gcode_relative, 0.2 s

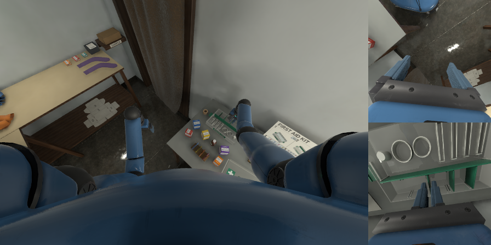R 562 -410 58, 0 0 -100, 72 70 0, 13. L 435 246 196, 4 1 -100, 0 100 1, 94. Base. Camera 95 -2 938, 47 -1 -88, -3 -100 0

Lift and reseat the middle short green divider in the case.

T1 G91 G1 X6.2 Y7.0 Z28.6 A-1.5 B-1.4 C0.0 S21.9
